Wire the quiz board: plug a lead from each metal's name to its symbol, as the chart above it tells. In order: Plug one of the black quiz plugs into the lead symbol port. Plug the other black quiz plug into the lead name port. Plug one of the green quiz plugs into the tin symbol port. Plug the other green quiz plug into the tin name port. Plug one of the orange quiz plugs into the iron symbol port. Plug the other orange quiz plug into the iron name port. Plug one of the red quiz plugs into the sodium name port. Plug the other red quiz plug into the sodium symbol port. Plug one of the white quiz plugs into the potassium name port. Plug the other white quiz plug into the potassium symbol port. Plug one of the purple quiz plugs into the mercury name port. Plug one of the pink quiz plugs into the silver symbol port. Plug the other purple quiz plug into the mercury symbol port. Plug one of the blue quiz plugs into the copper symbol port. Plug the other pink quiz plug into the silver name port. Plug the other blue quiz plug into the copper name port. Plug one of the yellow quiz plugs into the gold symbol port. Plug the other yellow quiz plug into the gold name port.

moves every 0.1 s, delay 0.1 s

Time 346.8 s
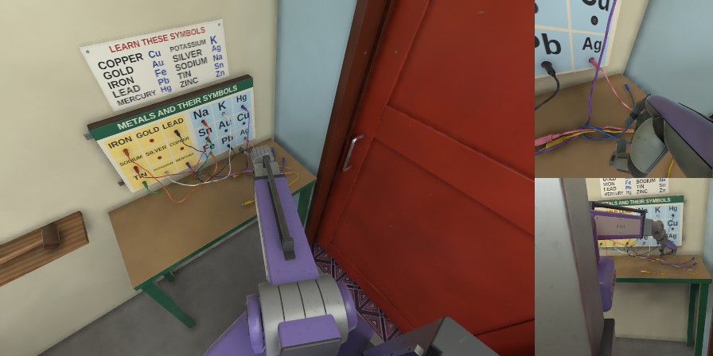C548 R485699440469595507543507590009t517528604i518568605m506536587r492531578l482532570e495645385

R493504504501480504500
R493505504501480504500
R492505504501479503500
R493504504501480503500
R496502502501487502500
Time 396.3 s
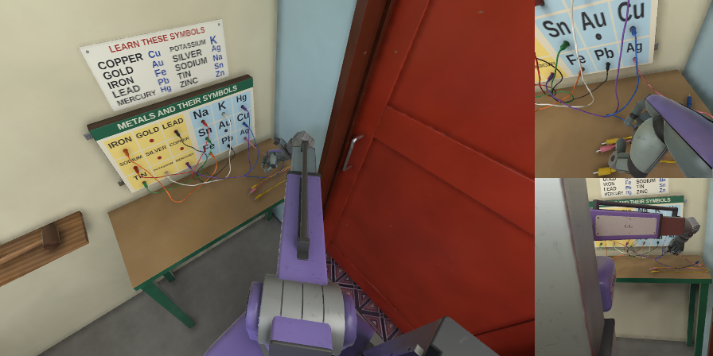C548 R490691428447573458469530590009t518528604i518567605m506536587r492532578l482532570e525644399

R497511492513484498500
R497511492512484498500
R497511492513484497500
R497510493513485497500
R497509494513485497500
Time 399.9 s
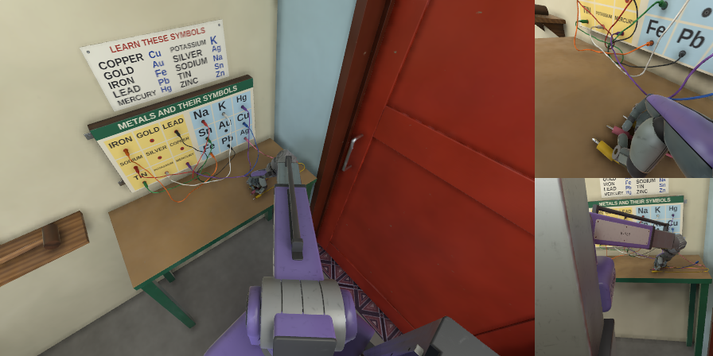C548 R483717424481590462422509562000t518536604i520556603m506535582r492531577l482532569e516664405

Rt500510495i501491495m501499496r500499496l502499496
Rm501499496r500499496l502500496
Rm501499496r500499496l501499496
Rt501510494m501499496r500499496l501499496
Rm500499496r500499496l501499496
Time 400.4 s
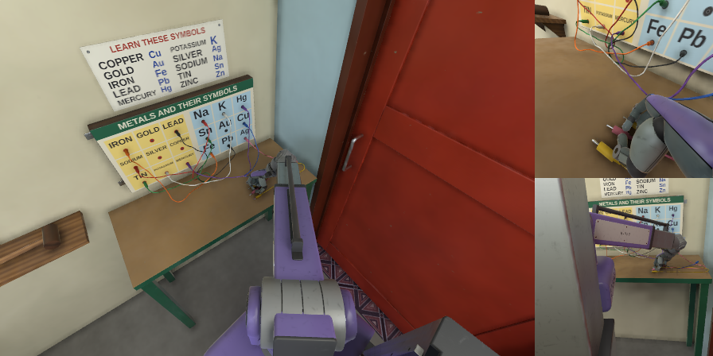C548 R485713420481590461421510561000t518536605i520555602m506534576r492530572l484530563e518659402

hold
R501508498m500499496r500499496l500500498
R501502499
R497499497m501499496r500499496l500501499
R491498493
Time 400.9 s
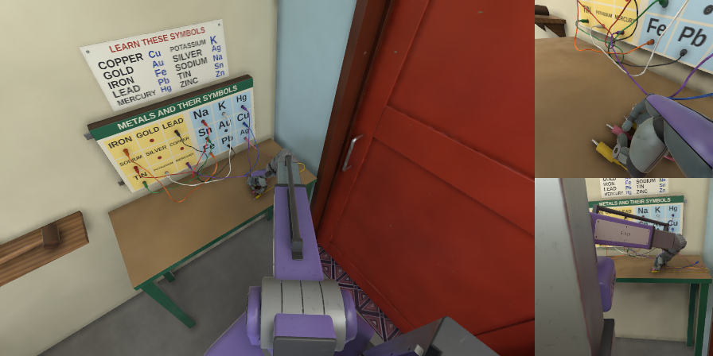C548 R483717423481590460422511562000t518536606i520555603m507533572r492529568l483530559e515663404

R484499489499501500500r500500496l500501499
R478499487500503501500t500507495i501495497m500499499l500501499
R475499488501505502500t500505496i501496498r500500497
R471500490501506502500m500500501l501500501
R471501492502507502500r500501499
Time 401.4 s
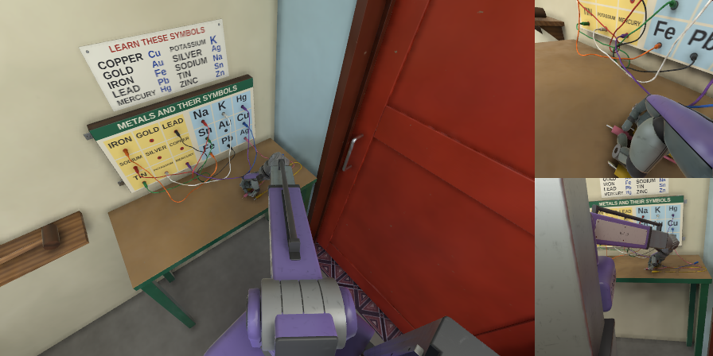C548 R470715414478589461426510566000t518536605i520556603m507532570r492529565l483531557e504661394

R472501494502505502500m500500502l501500502
R478500495502503502500t500502498i500498498m500500501r500500499l500500501
R487500498t500501500i500499500m500500499r500499499l500500499
Rt500499500i500501500l500500499
hold
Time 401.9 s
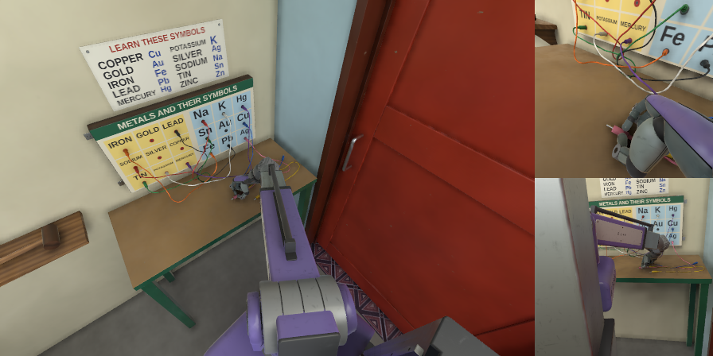C548 R461715413474590464429507570000t519536605i520556603m507533571r493528565l483531557e498661390

Rt500498500i500502500
Rt500498500
Rt500494501i500504501
Rt500493500i499508502m500501507r499501505l500499505
Rt499495499i498508501m499501511l500500509
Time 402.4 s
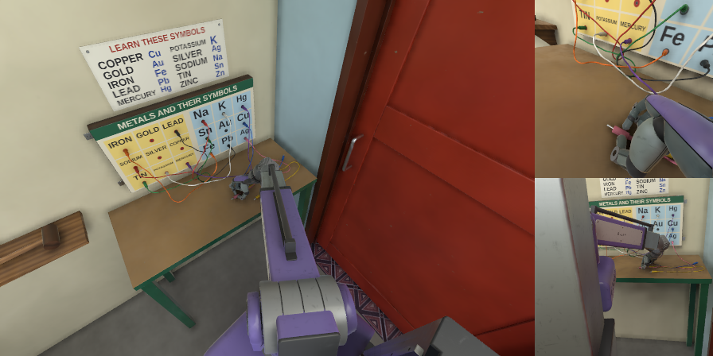C548 R461715413474590464429507570001t519530606i520561604m507533571r492528565l483531557e498662390

Rt499499499m499502511r499503507
Rt499501499i499502500m499503510r499502508l500502508
Rm500501503r500502507
R500496499m500501503l500501505
R500489499m500501503r500500502
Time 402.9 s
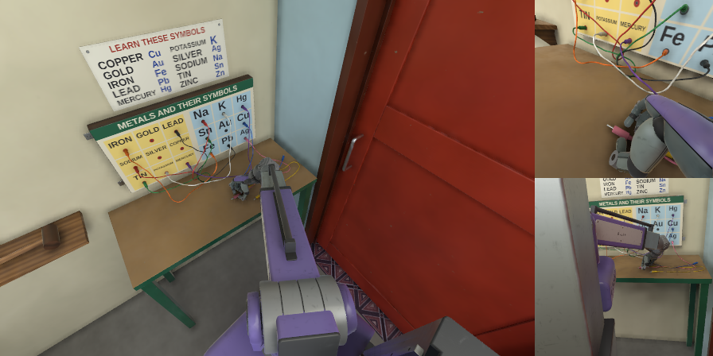C548 R461715413474590464429507570006t517529604i518566605m506535584r492531577l482532568e498661390

R500486500l500501503
R500490500
hold
Rl500500501
hold
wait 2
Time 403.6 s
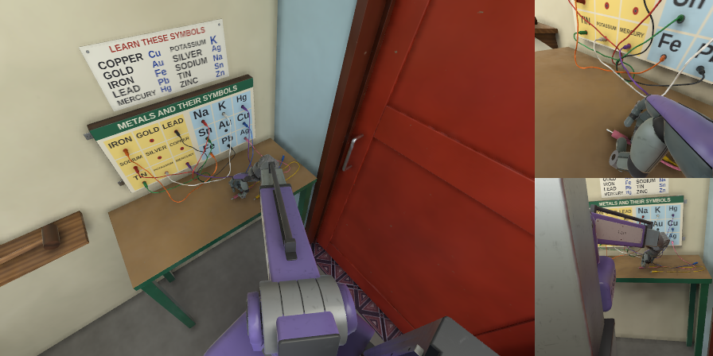C548 R461712412474590464429507570007t517529604i518566605m506536587r491531578l482532570e498658389

hold
R501500500
hold
R500500500
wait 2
R501505500500509500500
R502510499500517500500
R502512499500515500500
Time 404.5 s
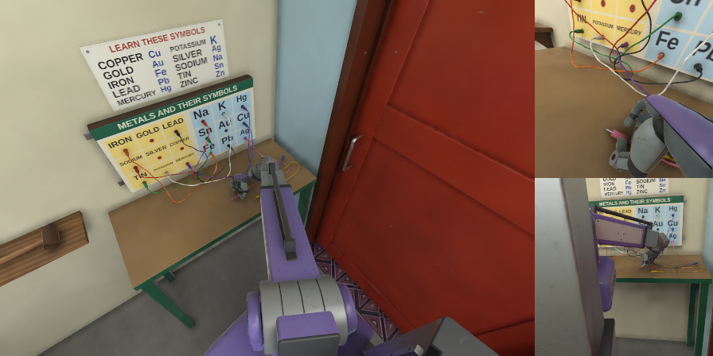C548 R461714413470590467436507577007t517529604i518566605m506536587r491531578l482532570e498660386

R501511499
R500510500
R500511499t500502500i500498500
Rt500505500i500495499
hold
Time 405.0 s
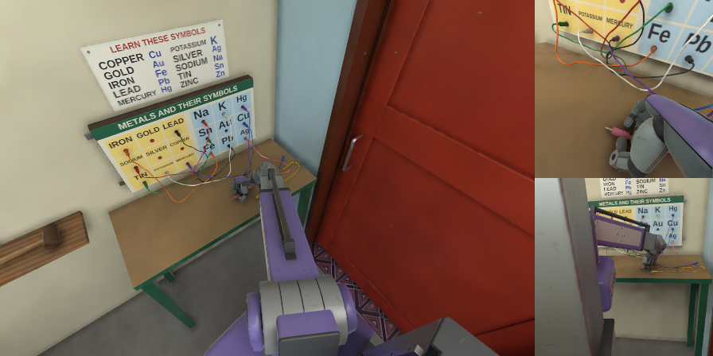C548 R465714415470591471440506580004t517531604i518565605m506536587r491531576l482532569e502660386

Ri501495499
Rt500502500i501495499
hold
Rt500502500i500496499
Ri500496499
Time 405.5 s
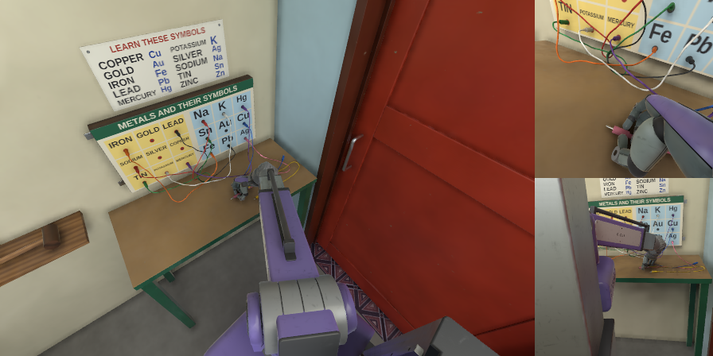C548 R466713414471591471440506579000t517535604i519558604m506536587r491531576l482532569e503659385

Rt500500499i500498499
Rt501503497i501496498m500499497r500500499l501500499
Rt501507495i501493496m500498496r500499496l502499496
Rt501508496m500498496r500499496
Rt501509495i502491495m500498496r500499496l502500496
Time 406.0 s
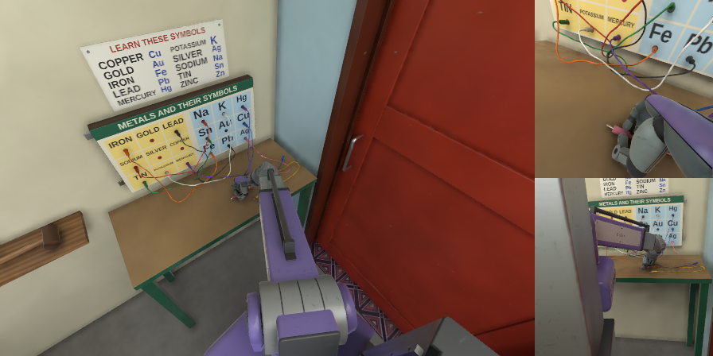C548 R466713414471591471439506579000t518536604i519556603m506535583r492530573l482531566e503659385

Rm500498496r500499496l502500496
Rt500509495m500499496r500499496l502500496
Rm500499496r500499496l501500496
Rm500499496r500499496l501500497
Rm501499496r500500496
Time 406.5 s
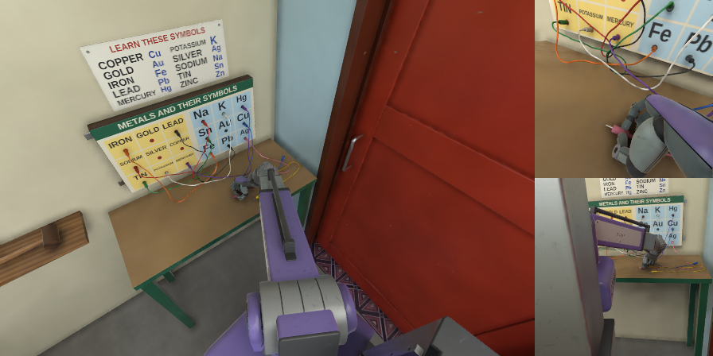C548 R464718417470591471441506580000t519537604i521556603m506533578r492528567l484530559e500664388

R499505499m501499496l500501499
R497501499m500499496
R493493499498501502500
R486482499m500500497r500501498
R480475498499501501500t501507495i500493496
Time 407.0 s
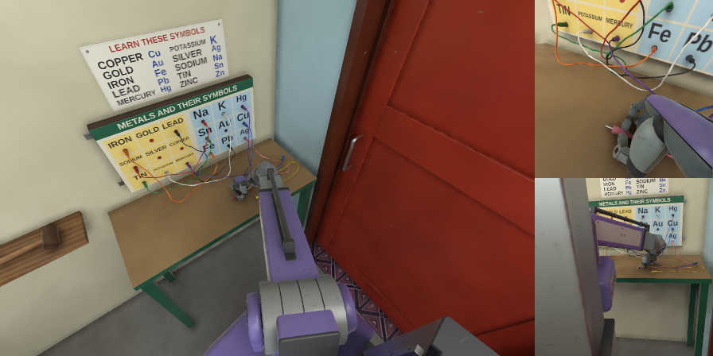C548 R458713413468590469442507581000t518537605i521556603m507531572r492528565l483531557e496660384

R475475496t500504496i499495497m500501498r500501497
R471481494500502500500t500503497i499496498m500501498
R469487491t500504497i499495497m500501499r499500498
R468495487t501505496i501494496
R469502484t500504497i501495497
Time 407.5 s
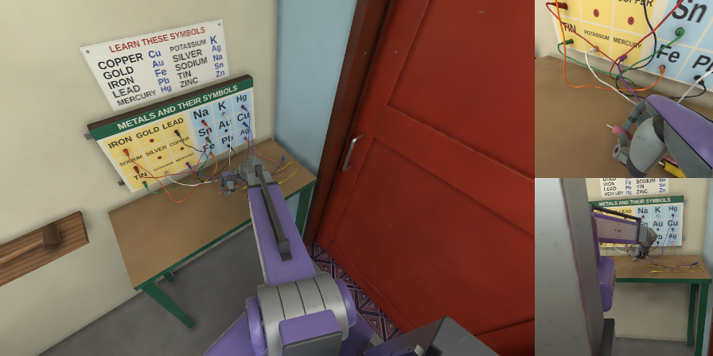C548 R445705410468590470443507582000t518537605i519556603m507532570r492529564l483531557e484653380

R471509482500499501500t500503497
R475514481500498501500i501496498m500500501r500500499
R479519480500498501500m500500502l501500502
R481523480500498500500r500501500
R485522483500498500500
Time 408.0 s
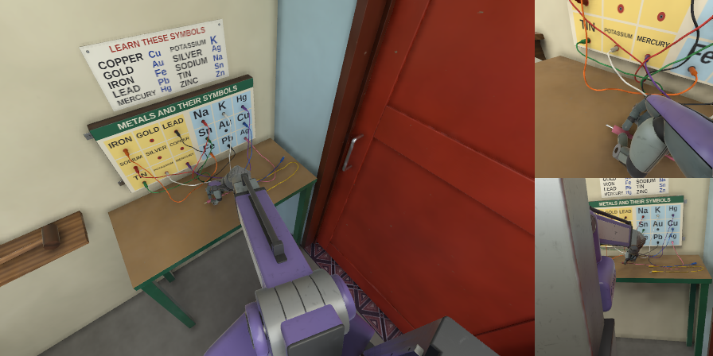C548 R433713401468590469441507581000t518537605i520556603m507532571r492529565l483531557e475659373

R488519486
R492512491t500502499i500497499r500500499l500500501
R496508494t500500501i500500501l500500499
Rt500499501i500501502
hold
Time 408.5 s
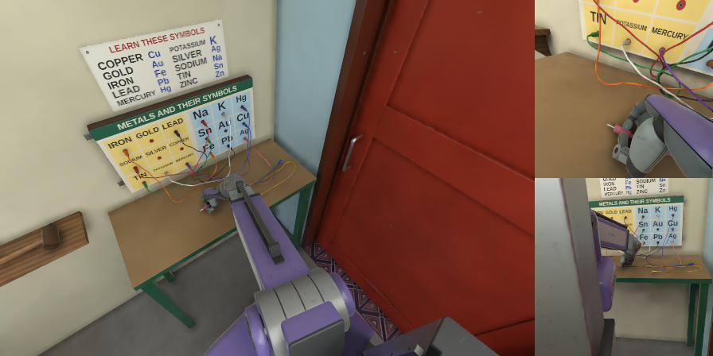C548 R434714398469590468439507579000t518537603i520557602m507533572r492529565l483531557e478659373

Rt500498501i500501502
Rt500497502
Rt500493502i499504502
R499506498t500490503i498510503m500501507r500500505l500501504
Rt499489504i497512504m499502510r500499506l500500506
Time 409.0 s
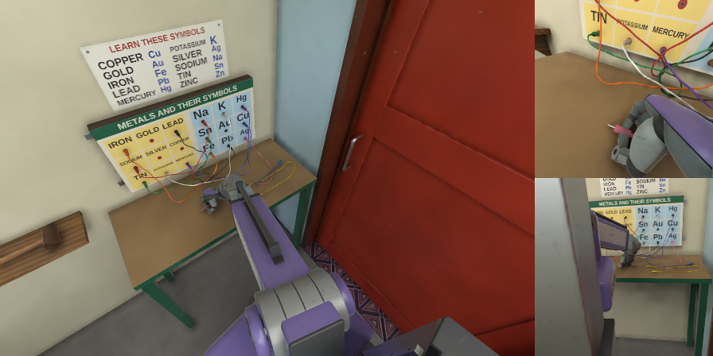C548 R432719401469590469440507580000t518534602i520558601m507533573r492529565l483531557e475664375

Rt499490503i497513505m499502511r499501510l500500510
Rt498491503i497513506m500500506r499502508l499501507
Ri497513506m500501504l500501507
R499502500t497494502i496515507m500501503r500501503l500500504
R499494500t497494502i497512506m500503504r500501502l500500504
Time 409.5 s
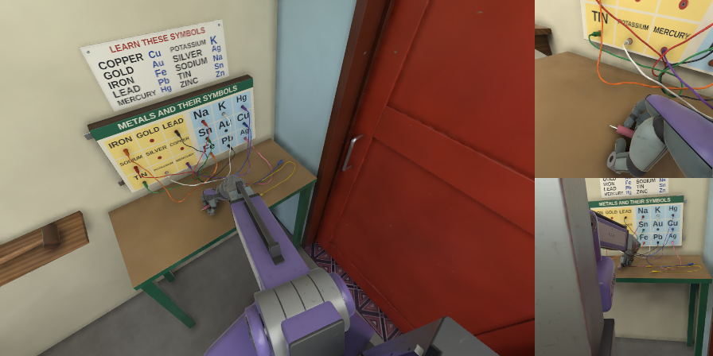C548 R432719401469590469440507580008t518526604i519563602m507534584r491531577l482532568e475664375

R500489501t499502501i499506504
Rt500504499i500497500m500501501
Rt501508498i502488496m500499496r500499496l501500498
Rt501508496i502487494m500498496l502499496
Rt501502500i500502500m500500501r499500500l500501501
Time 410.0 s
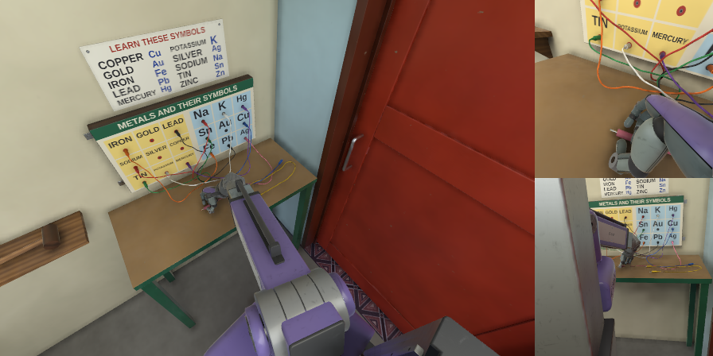C548 R429714397469590469440507580003t517530603i519560603m507535584r492531576l482532568e472660371

Ri499506502r500500502
R503499502500501500500l500501502
R505500505500502501500l500500502
R505504505500502501500
R503508502l500500501
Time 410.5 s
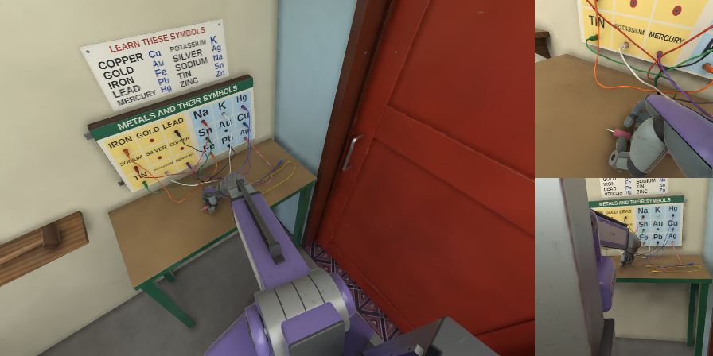C548 R430714399467589469442507581007t518529604i518566605m507536587r492531578l482532570e473660371

R501510500
R500508499
R500507499
R501506499500500499500t500503500i500499502
Rt500505500i500498502
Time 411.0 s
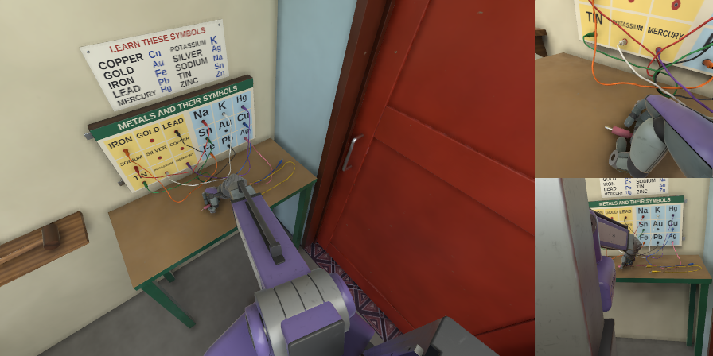C548 R435714400468590469440506580006t518529604i519565602m507536587r492531578l482532570e479659373

hold
Rt499504500i499498502
Ri500498502
Rt499503501i500498502
Ri500497501
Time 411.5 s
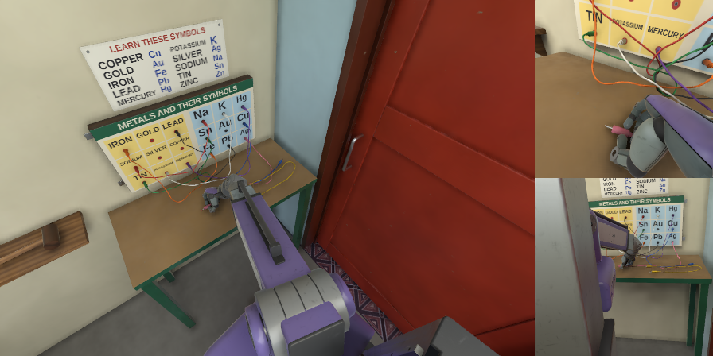C548 R433719403468590470442507581000t519534603i519560602m507536587r492531578l482532570e476664375

Rt499504500i500497501
Rt498501500i499501501
Rt499504499i500498500m500500499r500500498l501500499
Rt499507497i501495498m500498496r500499496l501499497
Rt499509496i501492497l502499496
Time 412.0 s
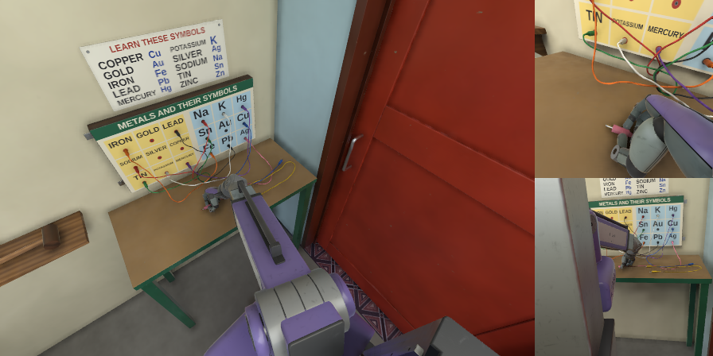C548 R433719403468590469442507581000t519536603i519558602m507536586r492531577l482532569e476664375

Rm500498496r500499496l502499496
Rm500498496r500499496l502500496
Rt499508496m500498496r500499496l501500496
Rm500499496r500499496l501499496
Rm500499496r500499496l501499496
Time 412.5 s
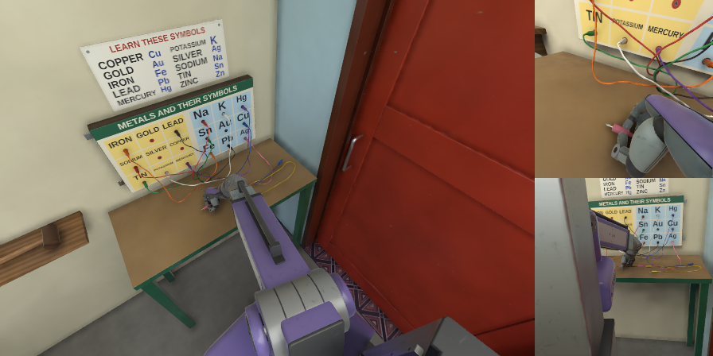C548 R433719403468590469442507581000t519537603i519557602m507533580r492529572l483531563e476664375

Rm500499496r500499496l501500496
R499502500m500499496r500499496
R499499500m500499496r500499496
R499495500m500499496r500500496l500500498
R500492499
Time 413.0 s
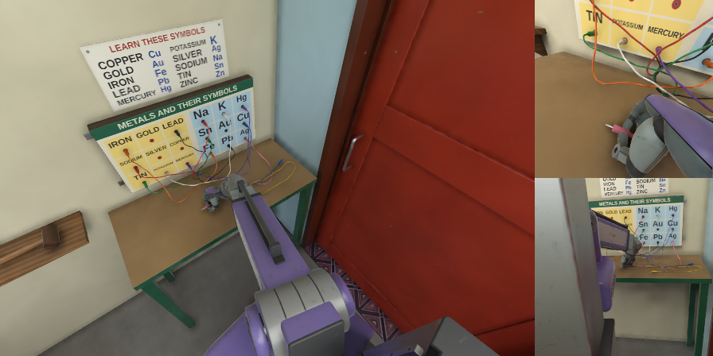C548 R433718402468590469442507581000t518537604i519558603m507531574r492528567l484531558e476664375

R500488499t500505497i501495497m500500497r500500497
R500486499t500503498i501497498m500501498r500500497
R501487499501500499500r500501498l500501501
R502490498502500497500m500501500l500501502
R503489495502502495500m500501501
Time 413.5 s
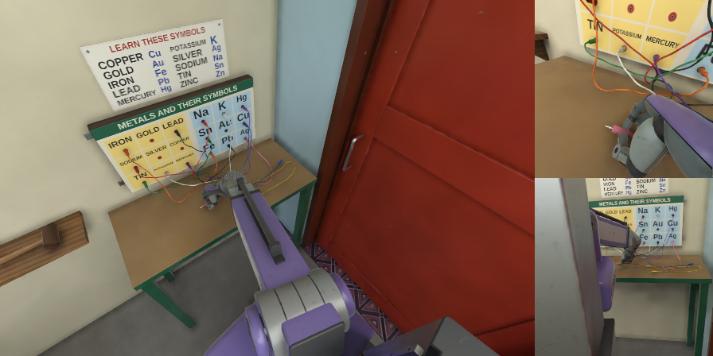C548 R431711398469591471442507581000t518537604i519558603m507532571r492529565l483531557e473657370

R503486493501504495500
R503486494500506495500
R502490495499507496500i500495498
R501493497498508496500i500496498
R501493497497508497500
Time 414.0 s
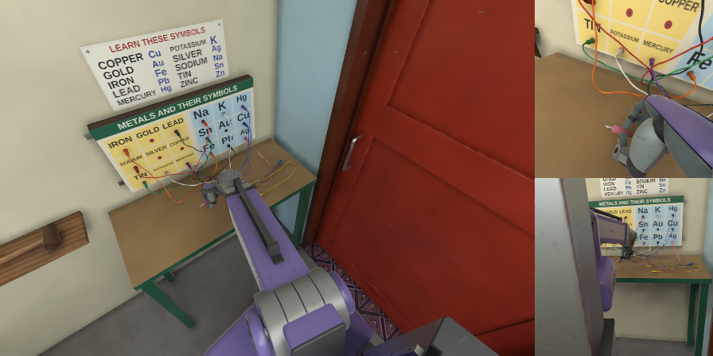C548 R432706396474593473451512586000t518537604i519558604m507533572r492529565l483531558e471650365

R501494498497508497500
R501495497497508497500m500500501l501500502
R501495497497508497500
R501494497496509497500
R500494497496509497500
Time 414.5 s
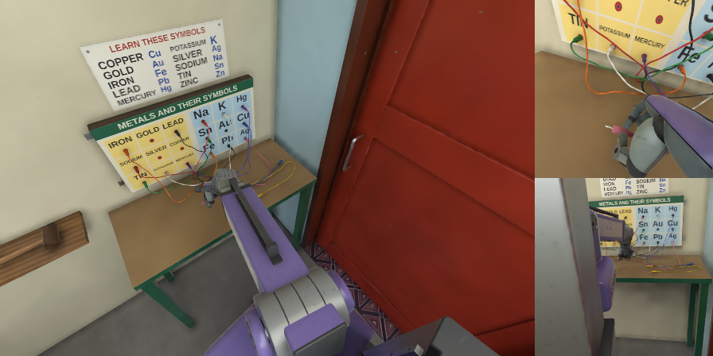C548 R432703395474592471464519591000t518537604i519558604m507533572r493529565l483531558e468646362

R500495497496509497500
R500495497496509498500
R500494497496509498500
R500493496495510498500
R500493496495510498500
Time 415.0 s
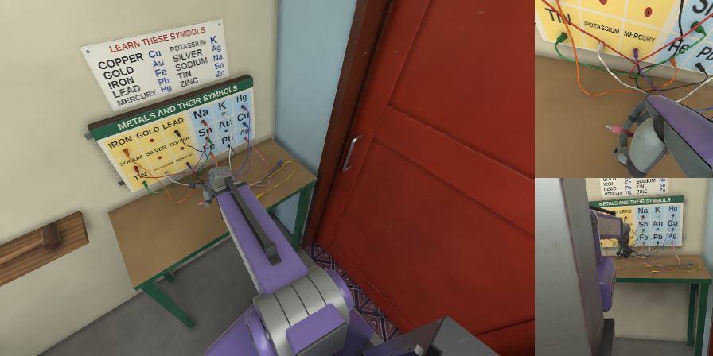C548 R432700393473591469480526594000t518537604i519558604m507533573r493529565l483531558e465643361

R500494496495510498500
R500494497495511498500
R500493497494511499500r499500499
R500493496494512499500
R500493496494512499500t501503499
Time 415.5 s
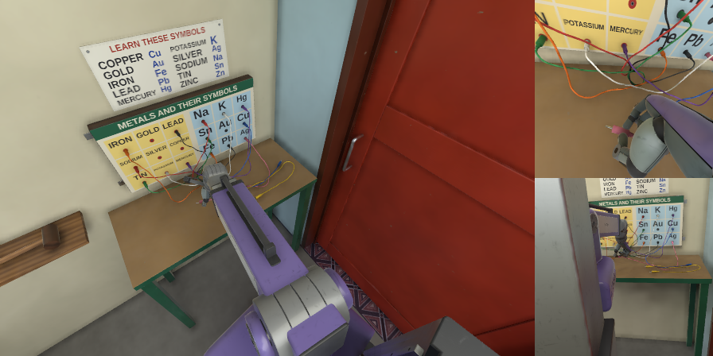C548 R431697391469589466498535593000t518537604i519558604m507533573r492529565l483531558e463639360

R500493496494512499500
R499492496494513500500
R498492496493513500500
R498492496493513501500
R499492496493513501500
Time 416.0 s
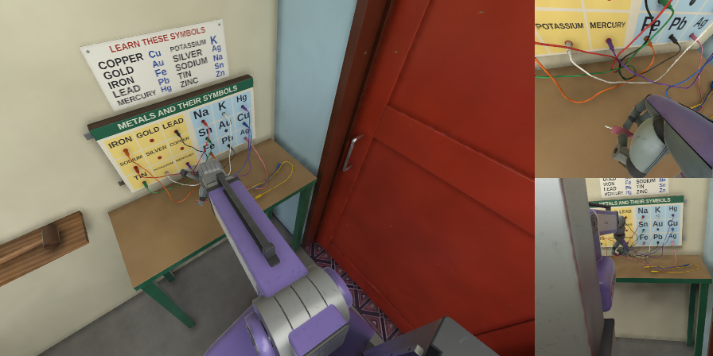C548 R430694389461585464518545587000t518536604i519558603m507533573r492529566l483531558e460636360

R499492496493514501500
R498492496493514501500
R498492496493513501500
R498492496493513501500
R498492496492513501500t500504497
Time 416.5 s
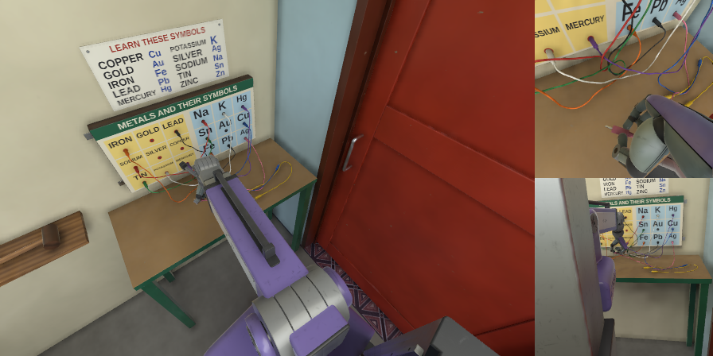C548 R429690387452580465536555576000t518536604i519558603m507533573r492529566l483531558e459633360

R497491496492513501500
R497491497493512502500
R497491497493513502500
R497492497493513503500
R496492497493513504500
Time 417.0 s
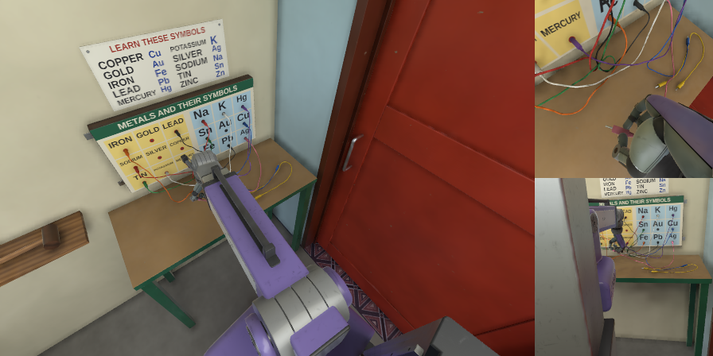C548 R427686386442574467549565559000t518536604i519558603m507533573r492529566l483531558e458629362

R496493498494513504500
R497493498494513504500
R496492499495513505500
R496492499495513505500
R497494499497509504500
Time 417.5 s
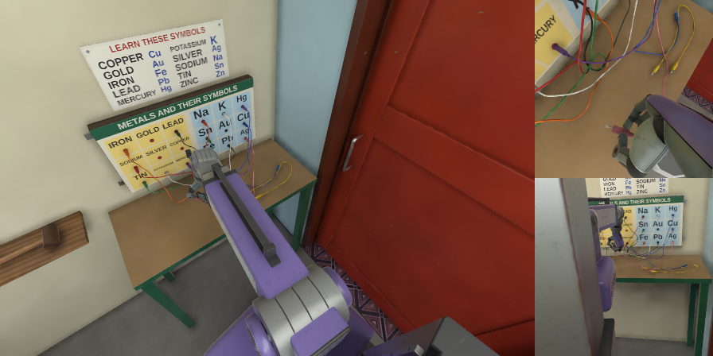C548 R424682385430567475554573541000t518536604i519558603m507533573r492529566l483531558e459627362

hold
hold
hold
R495492501499504501500
R488485502498507503500
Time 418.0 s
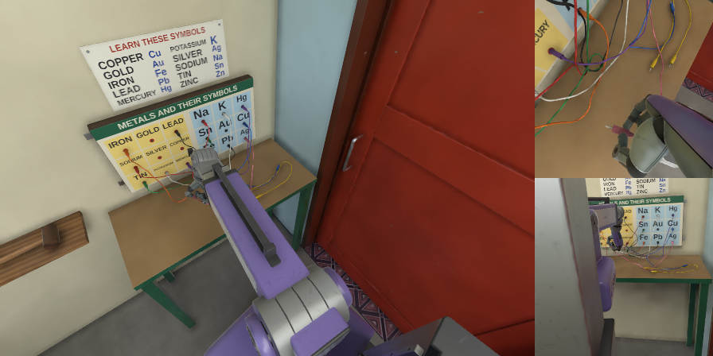C548 R423681385427565477555575537000t518536604i519558603m507533573r492529566l483531558e459627361

R480480506500507503500
R476480510502506503500
R474482516503505503500
R474485520504505503500
R474489523503505502500
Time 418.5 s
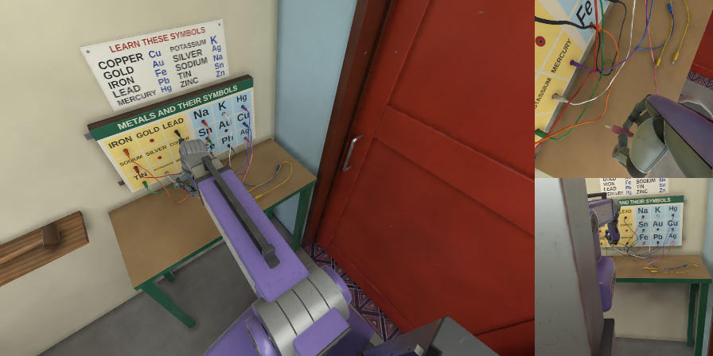C548 R412672392422562486555576534000t518536604i519558603m507533573r492529566l483531558e450621364

R475491524503504502500t500505498i501495498m500500499l501500501
R476492526502503502500t500504498
R477494527502502502500t500505498r500500498
R477496528501502501500t500504498m500500499l501500500
R478497528501502501500
